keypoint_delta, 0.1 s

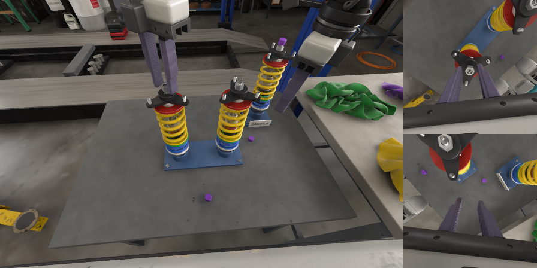R 212 275 318, -6 100 5, 62 0 78, 38. L -85 228 327, -1 100 0, 82 0 -57, 35. Base. Head -3 52. Camera 1284, 0 79 61, 100 0 0

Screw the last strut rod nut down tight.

R517548524503500497500500499 L500500498509500525491500479 B500500500
